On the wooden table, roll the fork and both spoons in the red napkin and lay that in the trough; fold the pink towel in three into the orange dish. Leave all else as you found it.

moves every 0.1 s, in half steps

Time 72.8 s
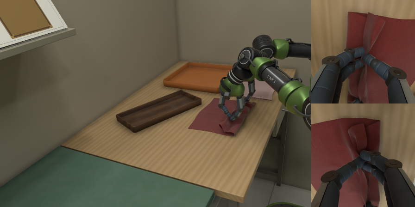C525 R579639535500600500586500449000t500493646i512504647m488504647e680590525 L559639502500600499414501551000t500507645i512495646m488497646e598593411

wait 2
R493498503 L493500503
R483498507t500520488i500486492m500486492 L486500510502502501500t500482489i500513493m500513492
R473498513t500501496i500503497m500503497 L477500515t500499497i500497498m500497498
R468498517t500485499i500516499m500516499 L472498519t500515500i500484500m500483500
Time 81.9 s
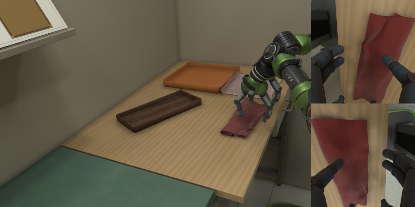C525 R594635524500600500586500449070t500456645i512543646m488543647e692584537 L576635493500600500413500549069t500544646i512458647m488457647e593590399

R440490521 L453492542500482500500
R438498525 L449498544500480500500
R439500523 L451500541499480502500
R446502520 L456500537499482502500
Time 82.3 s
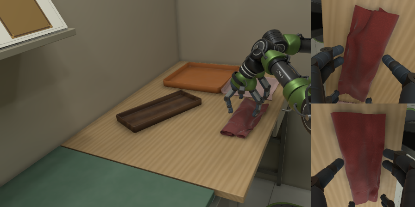C525 R584634528500600500586500449070t500456645i512543646m488543647e684588530 L568634500500600500408500539069t500544646i512458647m488457647e595593409

R457500516 L465500529500486500500
R469500512 L475502521500490500500
L486500510
L495500504
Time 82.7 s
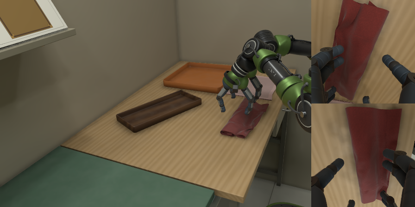C525 R578634530500600500586500449070t500456645i512543646m488543647e678591527 L562634504500600500405500532069t500544646i512458647m488457647e595594416

R500500500
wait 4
R501500498
hold
hold
R501508498 L501508498
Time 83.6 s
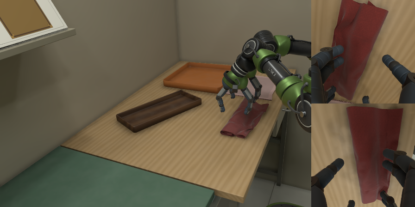C525 R578634530500600500586500449070t500456645i512543646m488543647e678591527 L562634504500600500405500532069t500544646i512458647m488457647e595594416

R502518497 L503518500
R502532497 L504532498
R503540495500502500500 L504540498502500501500
R505546496 L504546498
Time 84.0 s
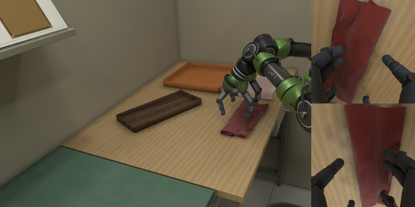C525 R578638530500600500586500449070t500456645i512543646m488543647e678590528 L563638504500600500405500532069t500544646i512458647m488457647e595594415

R505544496 L502546497502502501500
R504538498 L502538497
R504528498 L502528497
R504518498 L502516497
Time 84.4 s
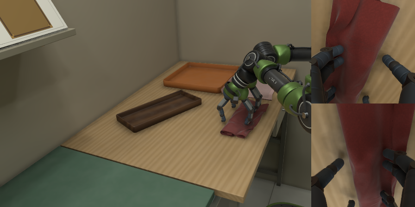C525 R579645530500600500585500448070t500456645i512543646m488543647e679590528 L563645504500600500406500533069t500544646i512458647m488457647e595594414

L503508500
hold
hold
hold
Rt500505500i500496500m500496500 Lt500496500i500504500m500504500
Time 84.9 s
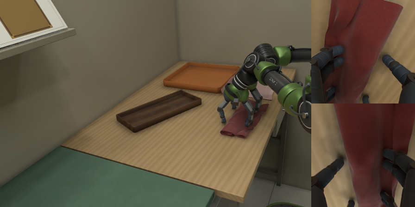C525 R579646529500600500585500448070t500456645i512543646m488543647e680590528 L563646504500600500406499533069t500544646i512458647m488457647e595594413

Ri500495500m500495500 Lt500495500i500505500m500505500
Rt500505500i500495500m500495500 Li500505500m500505500
Rt500505500i500495500m500495500 Lt500495500i500505500m500505500
Rt500505500i500495500m500495500 Lt500495500i500505500m500505500
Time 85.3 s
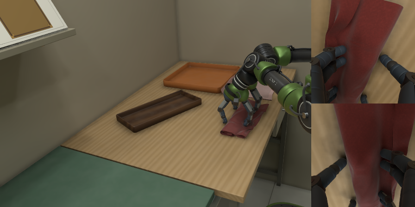C525 R579646529500600500585500448059t500462645i512538646m488538647e680590528 L563646504500600500406499533059t500539646i512463647m488462647e595594413

Rt500505500i500495500m500495500 Lt500495500i500505500m500505500
Rt500505500i500495500m500495500 Lt500495500i500505500m500505500
Rt500505500i500495500m500495500 Lt500495500i500505500m500505500
Rt500505500i500495500m500495500 Lt500494500i500505500m500505500
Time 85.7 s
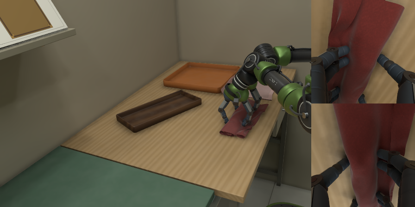C525 R579646529500600500585500448047t500468645i512532647m488532647e680590528 L563646504500600500406500533047t500533646i512468647m488468647e595594413

Rt500505500i500495500m500495500 Lt500494500i500505500m500505500
Rt500505500i500495500m500495500 Lt500494500i500505500m500505500
Rt500505500i500495500m500495500 Lt500494500i500505500m500505500
Rt500505500i500495500m500495500 Lt500494500i500505500m500505500
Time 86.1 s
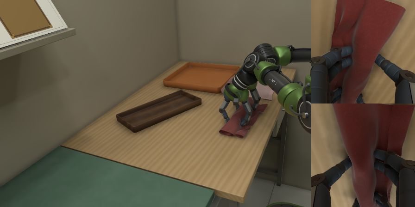C525 R579646529500600500585500448037t500473645i512527647m488527647e680590528 L563646504500600500406500533037t500527646i512473647m488473647e595594413

Rt500505500i500495500m500495500 Lt500494500i500505500m500506500
Rt500505500i500495500m500495500 Lt500494500i500506500m500506500
Rt500505500i500495500m500495500 Lt500493500i500506500m500506500
R500500500t500505500i500495500m500494500 Lt500493499i500506499m500506499
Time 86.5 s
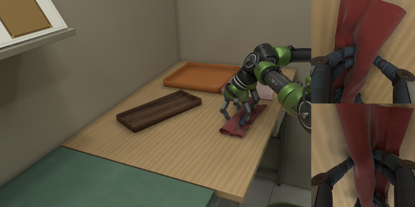C525 R579646529500600500585500448028t500478646i512522647m488522647e679590528 L563646504500600500406500533024t500520646i512479647m488479647e595594413

R500500500t500506500i500494500m500494500 Lt500493499i500506499m500506499
Rt500506500i500494500m500493500 Lt500493499i500506499m500506499
Rt500501499i500494499m500493499 Lt500493500i500505500m500506500
Ri500493499m500492499 Lt500493499i500505500m500506499
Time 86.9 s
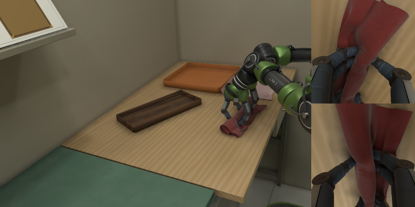C525 R579646529500600500585500448022t500479647i512519647m488518648e679590528 L563646504500600500406500533016t500515646i512482647m488481647e595594413

Ri500493499m500492499 Lt500498499i500506500m500507499
Ri500493499m500493499 Li500507499m500508499
Rt500502499i500493499m500492499 Lt500496499i500503499m500503499
Ri500493499m500497499 Lt500491497i500504498m500505498
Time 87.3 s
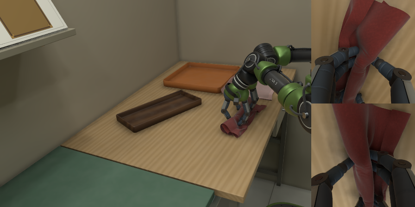C525 R579646529500600500585500448022t500476646i512515647m488514648e679590528 L563646504500600500406499533015t500516647i512484648m488484648e595594413

Rt500503499i500493499 Lt500488496i500507497m500507497
Rt500503499i500498499m500496499
Rt500506498i500496498m500494498
Rt500510497i500493497m500491497
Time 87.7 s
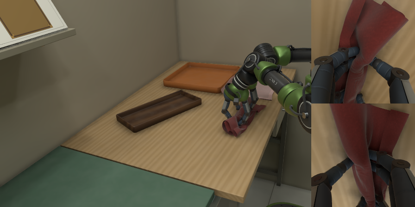C525 R579646529500600500585500448023t500474646i512514647m488513648e679590528 L563646504500600500406500533010t500511645i512485647m488483648e595594413

hold
hold
hold
hold
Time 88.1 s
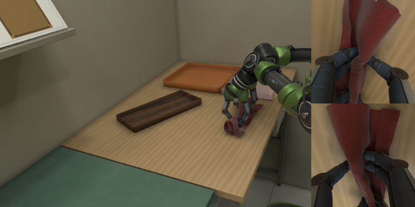C525 R579646529500600500586500448013t500479645i512509645m488509647e679590528 L563646504500600500406499533005t500509645i512487646m488485647e595594413

R501478498 L500478497t500496499i500503499m500505498
R503456500 L500454497t500498500i500501500m500504499
R500430500 L498430499t500499500m500503499
R499418502t500504499m500497499 L497418500i500501500
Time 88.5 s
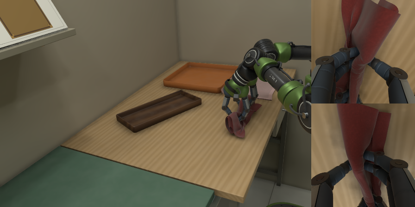C525 R579641529500600500585500448009t500481644i512508645m488506646e679590528 L563641504500600500406499533004t500508645i512488646m488486647e595594414

R492414504502502501500 L489414505t500498499i500502500m500503499
R480418510i500498499 L477418511500500497500
R456436520500506500500 L450434525500502497500
R431456532500510500500 L422456537500506497500
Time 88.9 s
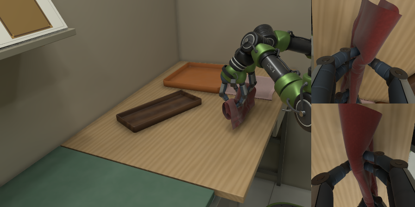C525 R576627531500600500585500447008t500482644i512508645m488507646e675592527 L560627505501600500406500533004t500508645i512488646m488486647e595595419

R408476540499514502500i500498500 L398476550501506498500m500504499
R396490546499516502500 L384490555503508500500t500497499i500502499
R392498548499516502500 L380496557502508501500m500505499
R392500548499516502500m500496499 L380498557502508501500t500496498i500503499m500505498
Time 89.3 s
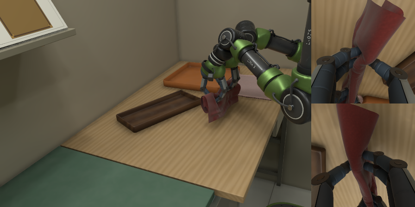C525 R562625537499600499581500441008t500482644i512508646m488506646e656595525 L545625513502600501407501537004t500508645i512489646m488486647e591595433

R393500546500516503500i500498499 L380500557502508501500t500495498m500506498
R393498546500516503500t500504499 L380500557503508500500i500503499
R393498546500516503500i500498499 L380500557503508500500
R393498546500516503500 L379498559503506500500
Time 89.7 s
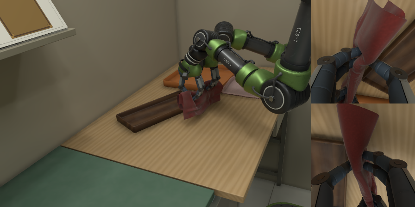C525 R542625546499600499574500433007t500482644i512507645m488506646e638595526 L522625524503600501409502542003t500508645i512490646m488486647e582593447

R393500546499516502500 L379500559503506500500
R392500548499516502500i500498499 L379500559503506500500
R392500548499516502500i500498500m500496499 L380500557502508501500m500505498
R395500547500516503500m500497499 L380498557502508501500t500497499i500502499
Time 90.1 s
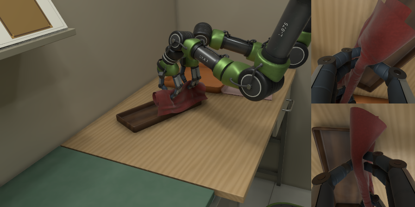C525 R523626554498600498568500427004t500484644i512506645m488505646e619591529 L502626534504600502411502545000t500505644i512491645m488489646e569587459

R395498547500516503500 L380498557502508501500m500503499
R396498546500514503500t500503500m500497499 L382498555503508500500
R396498546500514503500i500498499 L384500555503508500500
R404504542498514503500 L392504551503506500500
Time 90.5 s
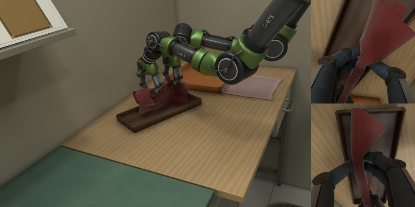C525 R508626561497600498562500422004t500484644i512506645m488505646e602583534 L484626543504600502413503549000t500505644i512491645m488489646e554577471

R427522526498512503500t500504499i500497499m500496498 L418520532502506501500
R458542507499510502500 L450538511
R492554484 L487552488502502501500
R515556469502502501500 L511554471
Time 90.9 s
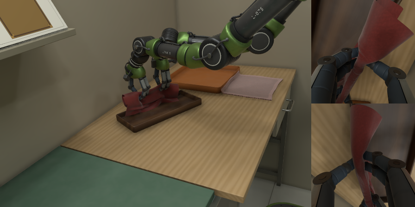C525 R495631565497600497556499417004t500484644i512505645m488504646e593577536 L470631548505600502415503552000t500505644i512491645m488489646e545568476

R526550460 L525548461
R533546457m500496499 L531542456
R534550456 L529538457
R528542461 L525532461500498500500
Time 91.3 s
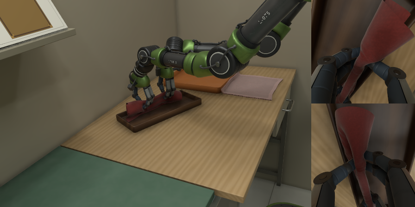C525 R500639558496600498556500417003t500486644i512506646m488505647e597580532 L475639541504600503415502552000t500505644i512491645m488489646e550574471

R526526464i500496499m500494498 L523524465500496500500
R526520467 L524516466500494500500
R521514474 L520510475
Rt500503499i500495498
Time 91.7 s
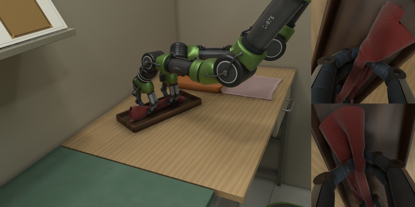C525 R503642553496600498556501417003t500486644i512506646m488505647e601583530 L478643536504600503413502550000t500505644i512491645m488489646e554579466

hold
hold
L500498500
hold
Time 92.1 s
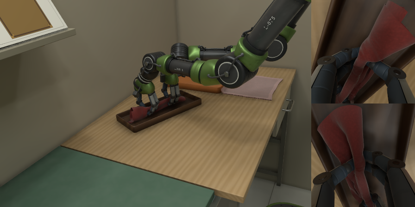C525 R503643552496600498556501417003t500486644i512506646m488504647e602583530 L479643535504600503413502550000t500505644i512491645m488489646e554580466

hold
hold
hold
R501498498500500500500
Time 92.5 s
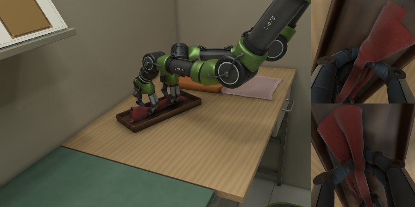C525 R503643552496600498556501417003t500486644i512506646m488504647e602583530 L479643535504600503413502550000t500505644i512491645m488489646e555580466

hold
hold
hold
R503498500
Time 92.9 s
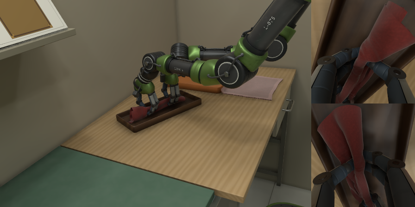C525 R503643552496600498556501417003t500486644i512506646m488504647e602583530 L479643535504600503413502550000t500505644i512491645m488489646e554580466

hold
hold
hold
hold
Rt500501500i500501499m500500499 Lt500503500i500498500m500500499
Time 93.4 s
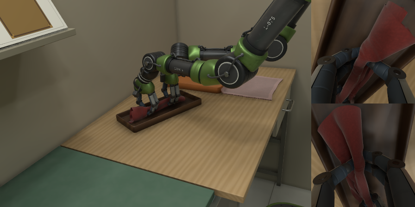C525 R503642552496600498556501417003t500485644i512506646m488504647e602583530 L479643535504600503413502550000t500505644i512491645m488489646e555580466

Rt500492501i500512500m500513500 Lt500515502i500488501m500490500
Rt500485502i500522501m500523500 Lt500524502i500481501m500483500
Rt500484501i500521501m500523500 Lt500522501i500482501m500483501
Rt500487501
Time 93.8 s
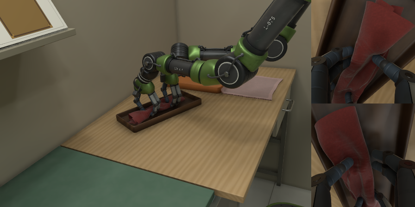C525 R504643552496600498556501417033t500474645i512524647m488523647e602583530 L479643535504600503413502550033t500525645i512475646m488475646e554580466

Rt500491500 Lt500508500
Lt500505500
Rt500494500i500503500m500503500 Lt500505500i500497500m500497500
R501482498t500494500i500504500m500503500 L501480498t500505500i500497500m500497500
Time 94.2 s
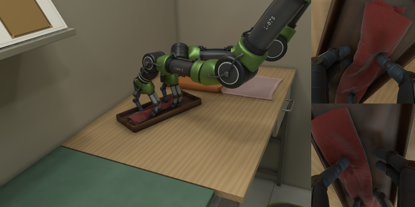C525 R504643552496600498556501417048t500465645i512531647m488531647e602583530 L479643535504600503413502550047t500534645i512469646m488469647e554580466

R503462500i500503500m500503500 L501458498t500504500i500497500
R504440501 L503434500t500501500
R509426501t500501500i500497500m500498500 L507420500t500498500i500502500m500503500
R520422502498498499500t500504500i500495500m500496500 L521418498t500495500i500504500m500504500
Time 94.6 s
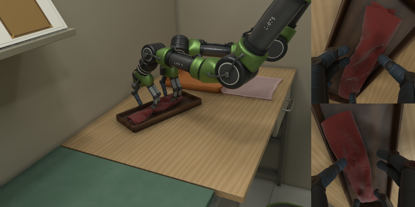C525 R504635552496600498556501417054t500462645i512532647m488532646e602583530 L479635535504600503413502550051t500536645i512468646m488468647e555580465

R538426505498496499500t500505500i500496500m500496500 L538424498i500504500
R568444512501492498500t500505500 L572444495t500495500
R597466515501490498500t500505500 L602466495499502502500t500498500m500502500
R621488520501488498500t500505500 L627486495m500501500
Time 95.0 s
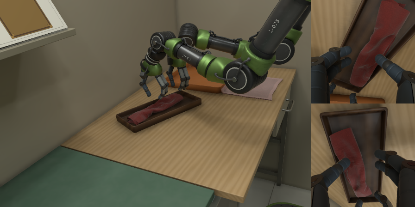C525 R512625554496600498559501419044t500468645i512528647m488529647e609587530 L488624535504600503413502550042t500531645i512471646m488472647e561583463

R632500521501488498500t500503499i500497499m500497499 L638498493498502503500t500498500i500502500m500502500
R636506523502488497500t500501500i500499500m500499500 L642506494498502503500t500499500i500501500m500500499
R636508523502486497500t500501500 L643508492t500499500m500499500
R636510523501486496500i500501500 L642510494497504500500m500499500
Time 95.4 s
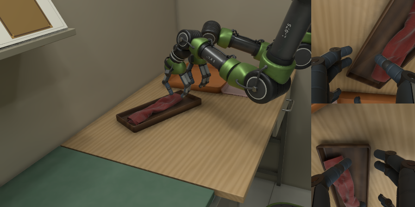C525 R537625558497600499566501425040t500471645i512527647m488528646e629593529 L514625534502600502414500551040t500530645i512472646m488472646e574590456

R634512522501486496500 L641512493
R634518522502488497500 L641518493497504500500
R634524522501488498500 L639524491
R628530520501488498500 L633530492499502502500
